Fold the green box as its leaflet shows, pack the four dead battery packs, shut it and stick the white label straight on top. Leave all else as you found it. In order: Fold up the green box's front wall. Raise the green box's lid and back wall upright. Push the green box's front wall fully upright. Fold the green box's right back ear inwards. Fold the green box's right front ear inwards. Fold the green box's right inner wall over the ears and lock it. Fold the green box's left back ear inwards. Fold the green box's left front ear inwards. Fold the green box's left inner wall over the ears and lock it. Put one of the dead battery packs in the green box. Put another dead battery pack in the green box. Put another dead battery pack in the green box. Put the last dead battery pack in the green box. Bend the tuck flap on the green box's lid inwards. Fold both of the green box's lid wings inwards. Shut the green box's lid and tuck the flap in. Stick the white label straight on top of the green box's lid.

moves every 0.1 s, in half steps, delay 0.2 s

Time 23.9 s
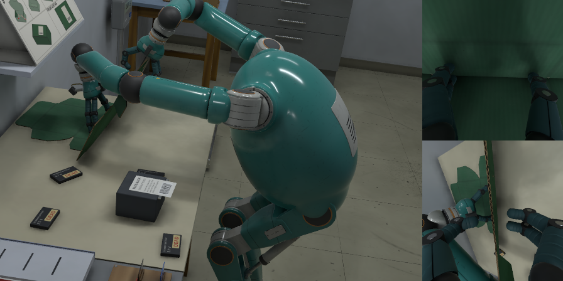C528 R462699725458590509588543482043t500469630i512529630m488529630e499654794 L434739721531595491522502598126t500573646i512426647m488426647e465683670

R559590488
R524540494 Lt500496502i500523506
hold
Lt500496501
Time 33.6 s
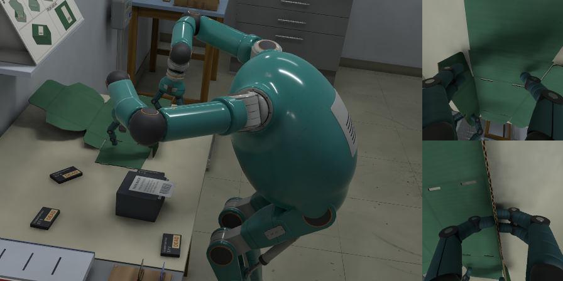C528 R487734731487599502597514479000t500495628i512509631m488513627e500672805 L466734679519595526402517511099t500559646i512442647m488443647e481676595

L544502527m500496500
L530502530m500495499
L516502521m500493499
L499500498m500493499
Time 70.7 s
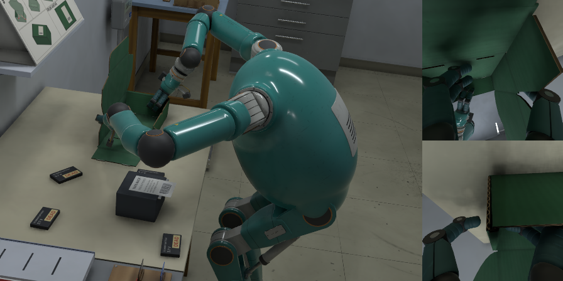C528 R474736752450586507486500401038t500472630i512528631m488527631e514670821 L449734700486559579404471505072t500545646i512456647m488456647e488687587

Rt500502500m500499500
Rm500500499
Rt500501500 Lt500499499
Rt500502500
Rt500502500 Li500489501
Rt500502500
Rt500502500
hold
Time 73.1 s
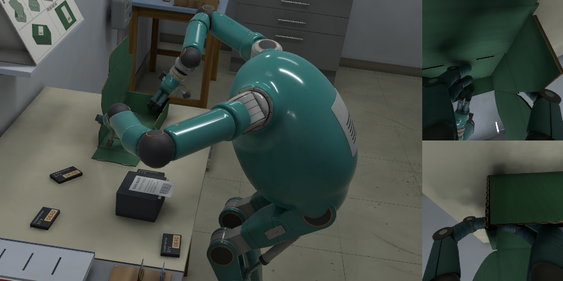C528 R474736752450586507486499401015t500488626i512522630m488519630e514670821 L448734700486559580405471505072t500545645i512456646m488456647e488688587

hold
hold
hold
Lt500500501
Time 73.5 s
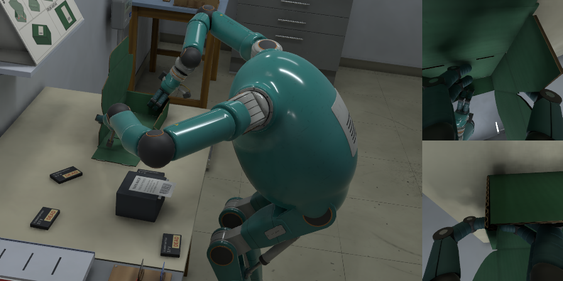C528 R474736752450586506486499401015t500488626i512521630m488518630e514670821 L449734700486559580405471505072t500545645i512456646m488456647e488688587

Rt500504498i500494498m500494498
Rt500499500i500500501m500499500 Li500489501
Rt500498500i500502500m500502500
hold
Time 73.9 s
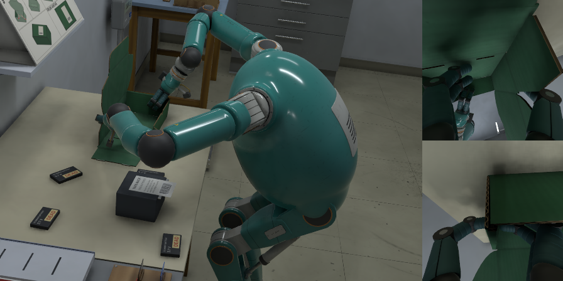C528 R474736752450586506486499401014t500488626i512521630m488518630e514670821 L449734700487559580404471505072t500545646i512456647m488456647e488688587

R497504502
Re499492496
hold
hold
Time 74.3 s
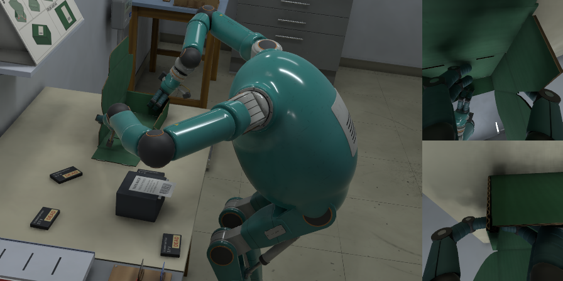C528 R474736752450586507486500401018t500486626i512523630m488520630e514669821 L449734700486559580405471505073t500545646i512456647m488456647e488688587

hold
Rt500500503i500500501m500501500
Ri500500501 Lt500499499
Ri500500501
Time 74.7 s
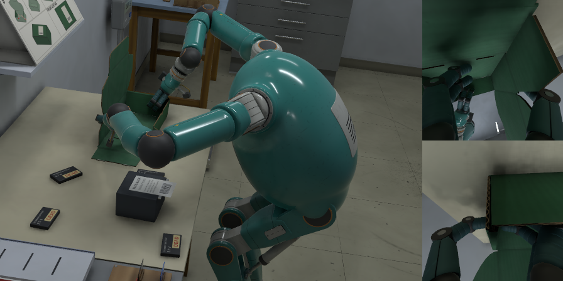C528 R474736752450586507486500401019t500486626i512524630m488520630e514669820 L449734700486559580405471505073t500545646i512456647m488456647e488688587

Rt500501501i500500499
Lt500499500
Rt500501500i500499499
Ri500499500
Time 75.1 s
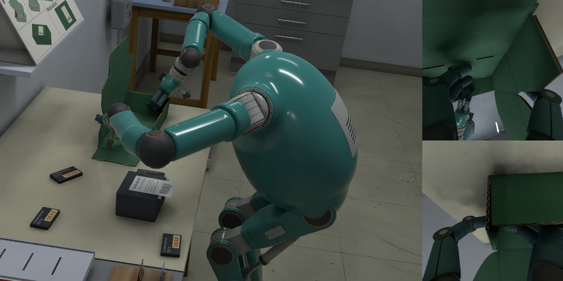C528 R474736752450586507486500401020t500486629i512525631m488521630e514669820 L449734700486559580404471505072t500545645i512456647m488456647e488688587

Rt500501500i500499500
hold
Rt500499499i500497499m500498500
Rt500503497i500493498m500494498
Rt500507494i500490496m500491496
Rm500491496
Rt500508495i500491496m500491496
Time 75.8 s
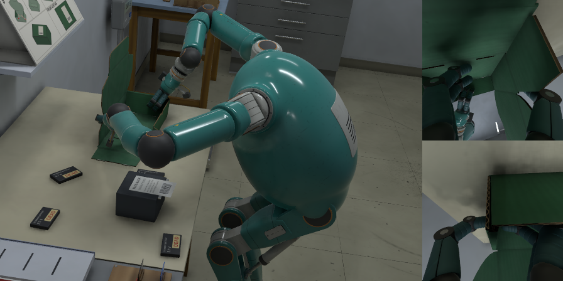C528 R474736752450586507486500401018t500487628i512524630m488521630e514669820 L449734700487559580404471505072t500545645i512456647m488456647e488688587

Rt500509495i500490496m500490496
Rt500509494
R498502501t500510494i500489495m500489495
Rm500489495 Lt500500501
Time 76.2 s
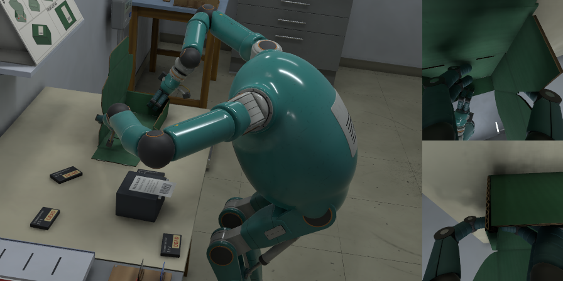C528 R474736752450586507486500401015t500489627i512522630m488519630e514669820 L449734700487559580404471505072t500545645i512456647m488456647e488688587

Rt500510494 Li500490500
Rm500489495
R498502501
Lt500499500i500490501
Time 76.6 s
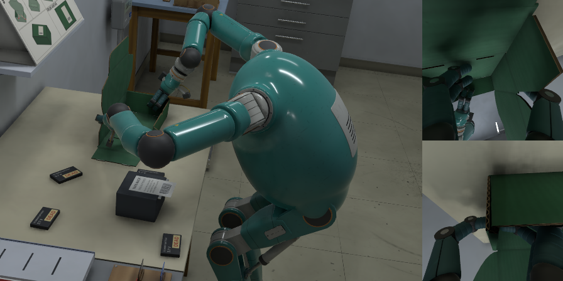C528 R474736752450586507486499401013t500489627i512521630m488518629e514669821 L449734700487559580404471505072t500545646i512456647m488456647e488688587

hold
hold
Lt500499499
R498502501500500500500
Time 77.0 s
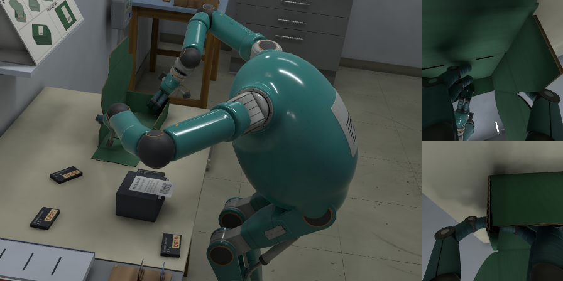C528 R474736752450586507486499401012t500490627i512520630m488518629e514669821 L448734700486559580405471505072t500545646i512456646m488456647e488688587

R498502501493500500500t500511494i500490496m500489495
R498502501484500502500
R498502501478498504500 Li500490502
R497500500478498504500i500491496m500488495
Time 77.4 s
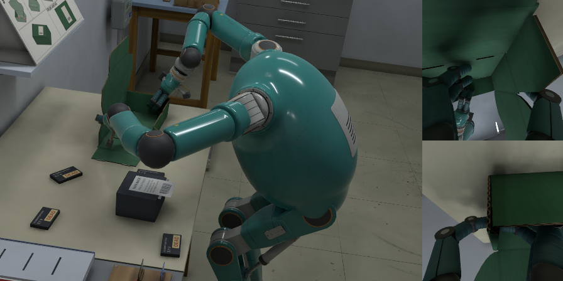C528 R474736752450586505486497401012t500490627i512520629m488518629e515669822 L449734700486559580404471505072t500545645i512456646m488456647e488688587

R499500498486500501500
hold
hold
R498500497498500501500
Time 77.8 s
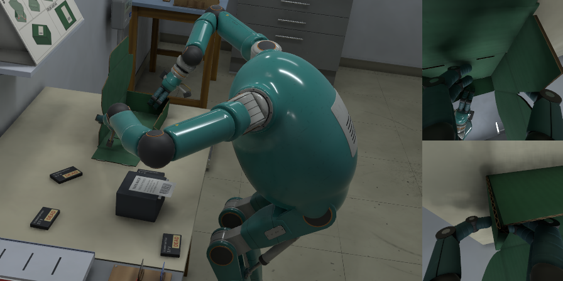C528 R474736752448585493486484402009t500491627i512517629m488517630e522671827 L449734700487559579404471506072t500545645i512456646m488456647e488688587

hold
Rt500511494i500494497m500488494
Lt500500501
hold
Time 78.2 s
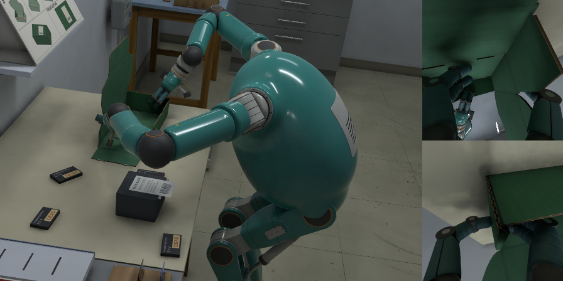C528 R474736752448585493486483402007t500491627i512515629m488516630e522671828 L449734700487559579404471506072t500545645i512456646m488456647e488688587

hold
R498502497502500499500t500506497i500497499m500494497 Lt500499500
R498502497506500498500t500499501i500501501m500499500
R496502495506500498500t500504498i500496499m500494497
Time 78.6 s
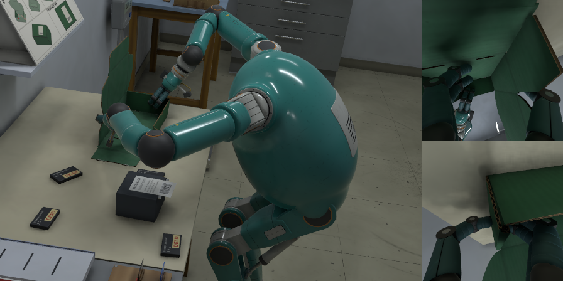C528 R474736752448585493486483402006t500492627i512514629m488515630e522671828 L449734700487559579404471506073t500546646i512456646m488456647e488688587

R496502495504502499500t500509494i500491496m500490495
R496502495504502499500t500512492i500490495m500488494
R496502495504500499500
R496502495507500500500t500513492i500492496
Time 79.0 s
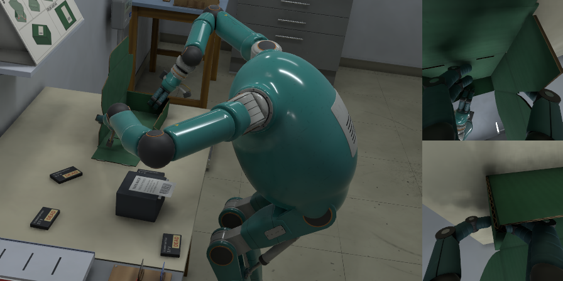C528 R474736752448586497486488402006t500491628i512513629m488514630e520671826 L449734700487559579404471506072t500545646i512456646m488456647e488688587

R496502495512500499500 Li500489501
R496502495513500497500
R496502495513500497500
Lt500499499
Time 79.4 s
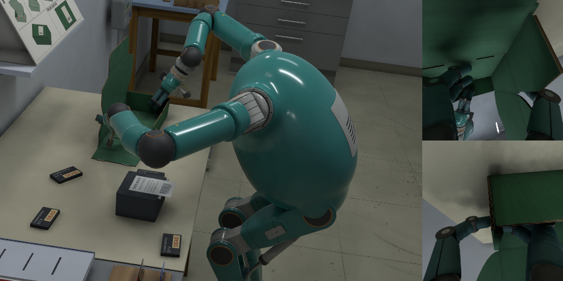C528 R474736752449586503486495401005t500491628i512512629m488513630e517670823 L449734700487559579404471506072t500545646i512456646m488456647e488688587

hold
hold
R498504497 L496512498496500495500t500502500i500486501m500497500
R498508497 L491500495493502488500t500503500i500485501
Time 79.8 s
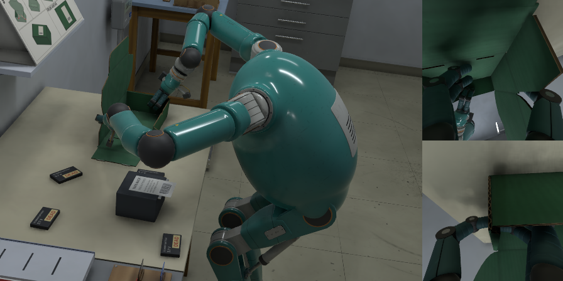C528 R474736752450586507486500401004t500491628i512512629m488512630e514670821 L449734700487559579404471506072t500545645i512456646m488456647e488688587

R498510497 L484492477479508483500i500484500
R499512498 L481488456464516480500
Rm500491496 L480486447460522478500i500503499
L479490443459522479500i500510499e465480540
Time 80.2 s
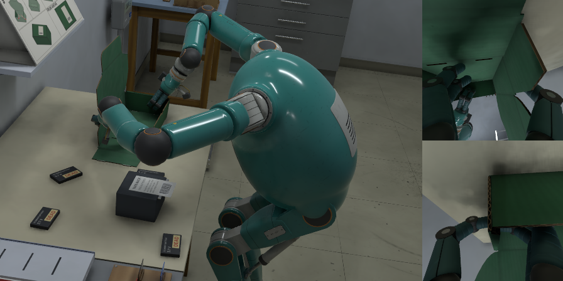C528 R474736752450586507486499401004t500491628i512513628m488512630e514670820 L447733696497569572402483512082t500547645i512443648m488453647e486687589

L480492442460526491500i500511499e470476536
L480492442462530504500t500501501
L484496449469528509500
L487498460476524508500
